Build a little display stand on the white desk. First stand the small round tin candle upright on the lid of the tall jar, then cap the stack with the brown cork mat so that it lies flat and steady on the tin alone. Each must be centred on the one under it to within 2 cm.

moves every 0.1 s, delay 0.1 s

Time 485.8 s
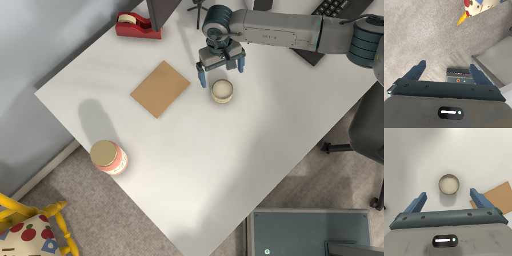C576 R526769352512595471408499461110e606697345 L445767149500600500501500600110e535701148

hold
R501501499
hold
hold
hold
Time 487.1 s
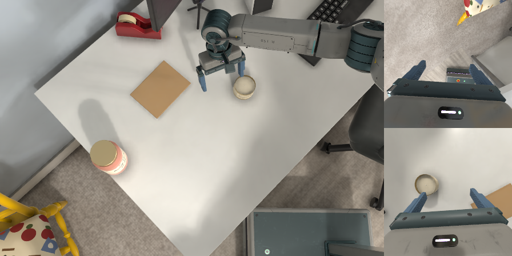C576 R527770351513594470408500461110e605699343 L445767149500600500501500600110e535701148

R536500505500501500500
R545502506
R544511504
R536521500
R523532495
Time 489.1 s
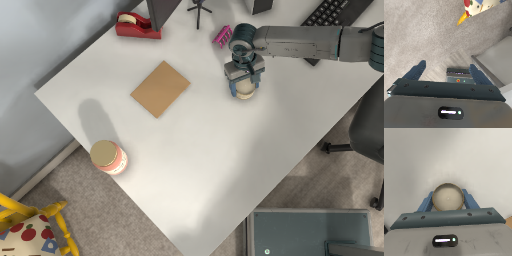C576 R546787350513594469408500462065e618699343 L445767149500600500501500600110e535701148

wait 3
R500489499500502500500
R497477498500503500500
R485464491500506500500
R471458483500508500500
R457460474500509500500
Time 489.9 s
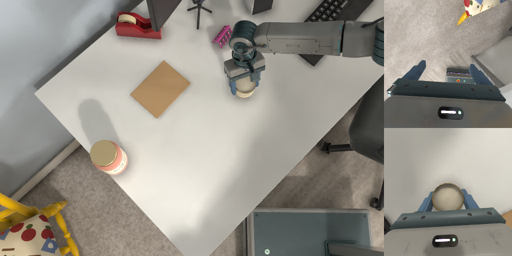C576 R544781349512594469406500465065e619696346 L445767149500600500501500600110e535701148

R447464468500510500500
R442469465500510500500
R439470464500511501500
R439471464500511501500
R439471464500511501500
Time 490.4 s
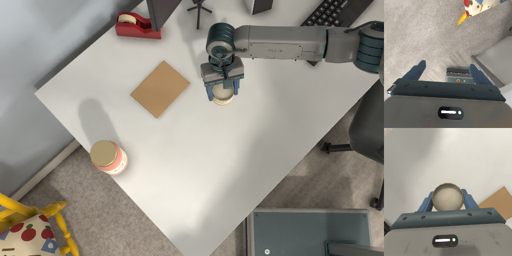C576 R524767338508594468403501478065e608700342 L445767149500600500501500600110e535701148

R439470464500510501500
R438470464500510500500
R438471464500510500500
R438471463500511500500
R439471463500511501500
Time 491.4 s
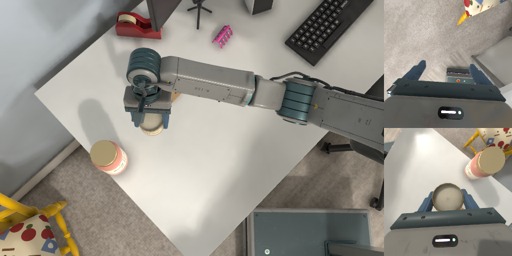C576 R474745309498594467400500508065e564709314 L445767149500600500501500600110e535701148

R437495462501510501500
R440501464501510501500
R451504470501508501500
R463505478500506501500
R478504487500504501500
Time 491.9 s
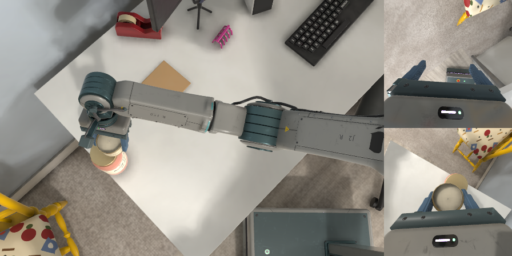C576 R450743295494594468402500521065e542701297 L445767149500600500501500600110e535701148

hold
hold
hold
hold
R501500499
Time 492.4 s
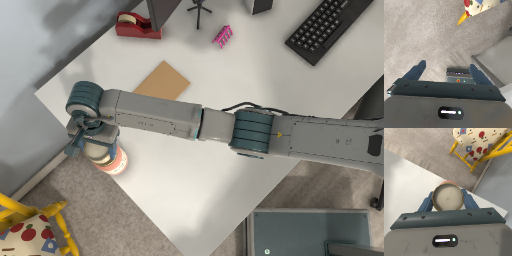C576 R444744292492594468403500524065e538698294 L446767149500600500501500600110e535701148

R501501499
R501505498
R501511498
R501514497
R501515497
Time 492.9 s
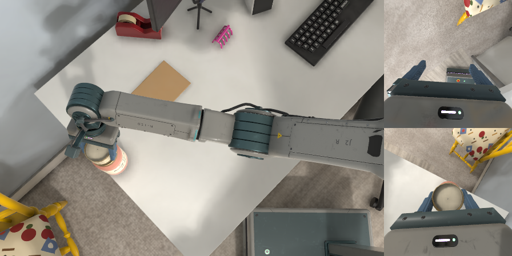C576 R444746291492594468403500524065e538698293 L445767149500600500501500600110e535701148

hold
R501506499
hold
hold
hold
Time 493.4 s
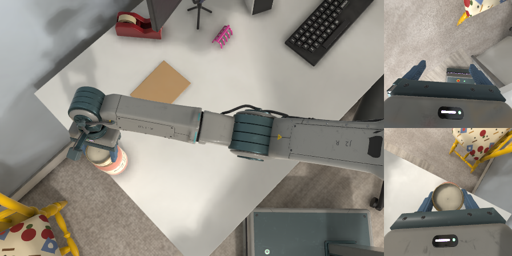C576 R444749291492594468403500524065e538698293 L445767149500600500501500600110e535701148

R501501500500500500527
hold
hold
hold
hold
hold
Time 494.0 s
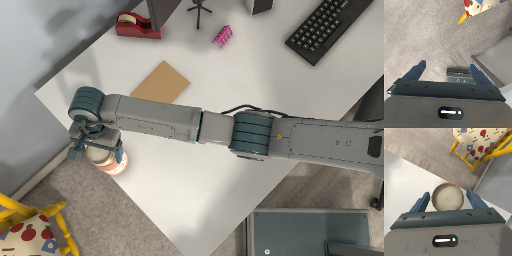C576 R444749291492594468403500524092e537698293 L445767149500600500501500600110e535701148

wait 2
R501490502500504501500
R501479504499508501500
R501463508498514503500
R503454513497519504500
R510462524497523504500
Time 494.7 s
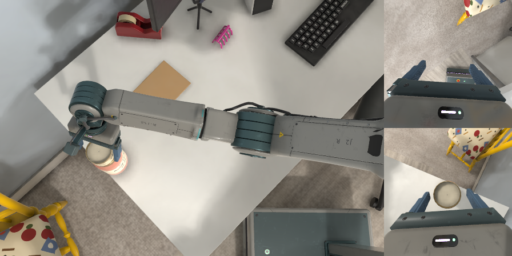C576 R444742292487594468406498534092e539699294 L445767149500600500501500600110e535701148

R517479537497525504500
R523504544496525504500
R525521549496525505500
R526531549496525505500
R526534550496526505464
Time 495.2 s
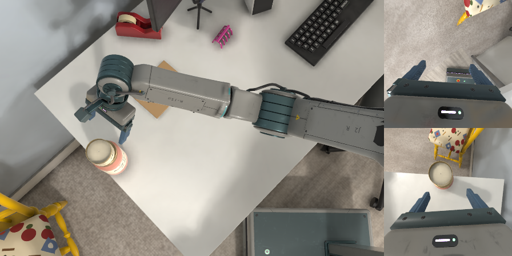C576 R450739308471591471423496563092e552705307 L445767149500600500501500600110e535701148

R527535550497526505500
R527535550497526505500
R527535550497526505500
R528535551497525505500
R528535552497525505500
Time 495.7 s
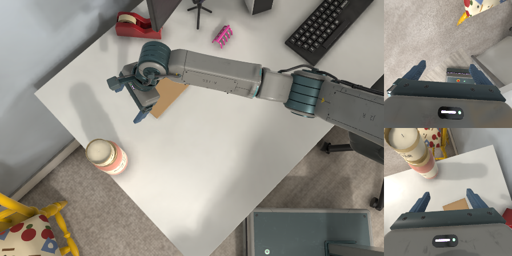C576 R460753328456588480450495587092e571709320 L445767149500600500501500600110e535701148

R529535552497525505500
R528535552497526505500
R528535551497526505500
R525538546497525505500
R522542539497524505500
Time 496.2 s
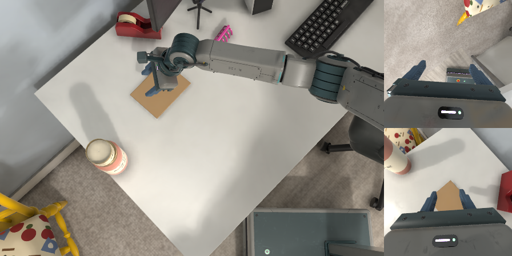C576 R471767349446584493484497599056e587709328 L445767149500600500501500600110e535701148

R515540527498520504500
R509534516499515503500
R504522506500509502500
R502511501500505501500
hold
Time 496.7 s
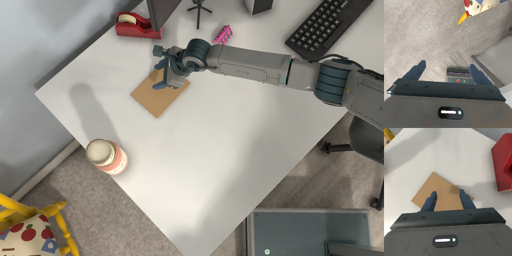C576 R476780358442581504507500600056e590711327 L445767149500600500501500600110e535701148

R502501500
hold
hold
R500508500
R500516500
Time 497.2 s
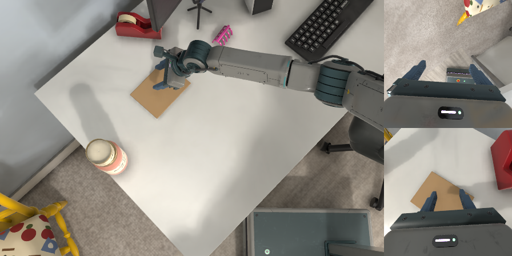C576 R476781358442581505508500600056e590711327 L445767149500600500501500600110e535701148

R500522499
R501522499
R501516499
hold
hold
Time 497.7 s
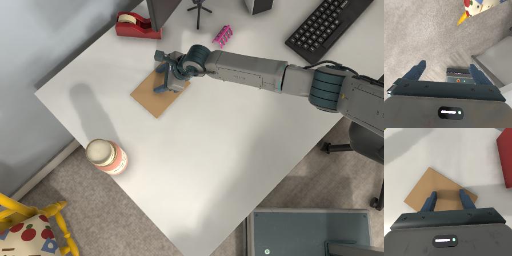C576 R476787358441581505508500600056e587712324 L445767149500600500501500600110e535701148

hold
hold
R508503493500499500500
R516503486500498500500
R525503478500497500500
R531503474500496499500
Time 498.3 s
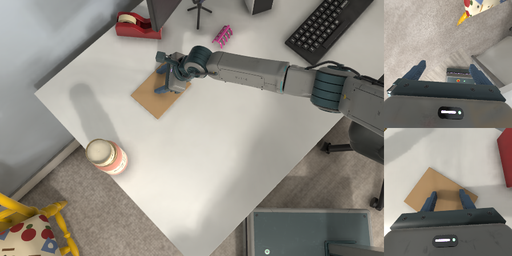C576 R477787356441580504507500600056e589713324 L445767149500600500501500600110e535701148

R533503471500496499500
R534503471500496499500
R533503470500496499500
R534503470500495499500
R534503470500495499500
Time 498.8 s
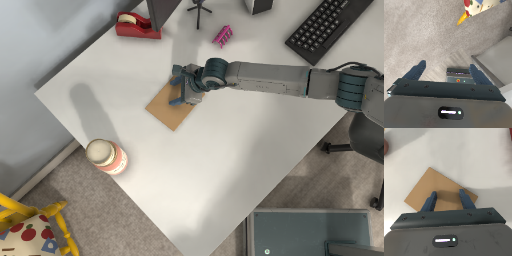C576 R489787346441581502502500600056e605715325 L446767149500600500501500600110e535701148

R534503470500495500500
R534503470500496500500
R534503469499496499500
R534503469500496499500
R534503469500496499500
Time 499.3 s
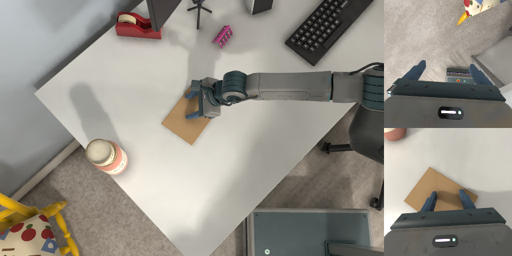C576 R501787335440580498496500600056e619715325 L446767149500600500501500600110e535701148

R535503470500496499500
R535503470500495499500
R535503470500495499500
R534503470500495499500
R534503470500496499500
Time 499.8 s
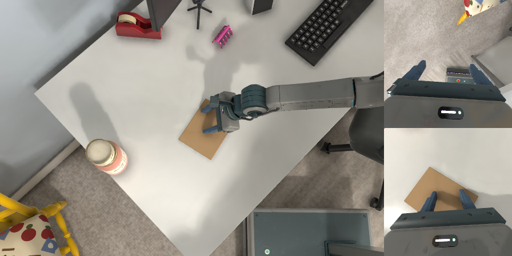C576 R514787323441581495491500600056e632713323 L446767149500600500501500600110e535701148

R534503470500496499500
R534503470500496499500
R535503470500496500500
R535503470500496500500
R535503470500496499500
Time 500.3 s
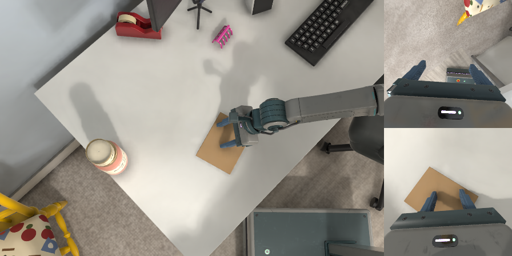C576 R527787312441581492485500599056e644712320 L446767149500600500501500600110e535701148

R534503470500495499500
R534503470500495499500
R534503470500495499500
R535503470500496499500
R535504471500496499500
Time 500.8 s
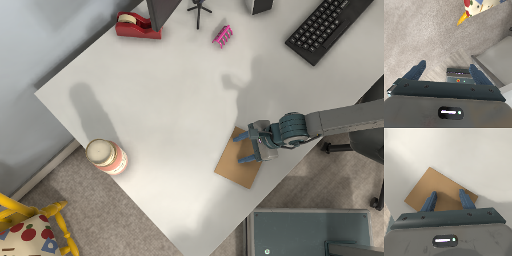C576 R540787300442580488480500598056e655709314 L445767149500600500501500600110e535701148

R534504471500496499500
R534504471500496499500
R534504471500496499500
R531504473500496499500
R527503478
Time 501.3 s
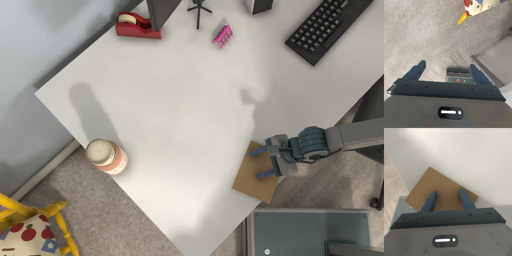C576 R552787289443580485475500597056e666707305 L446767149500600500501500600110e535701148

R519503485500497499500
hold
hold
hold
hold
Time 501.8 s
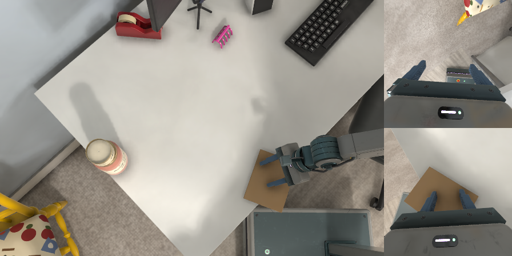C576 R559787283443581483471500596056e671705300 L446767149500600500501500600110e535701148

hold
R503499498496501499500
R504495497492502500500
R505490496486504500500
R506486495482505501500
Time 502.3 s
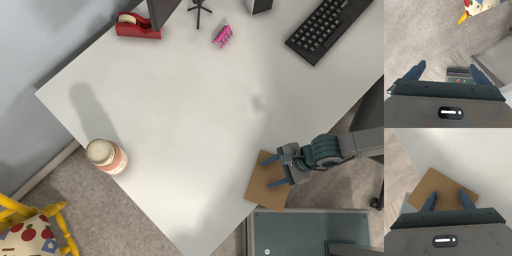C576 R560787283443580480473505596056e672704302 L445767149500600500501500600110e535701148

R507485494479506501500
R508485493477506502500
R508486493477506503500
R509487493477506504500
R509488494479506505500
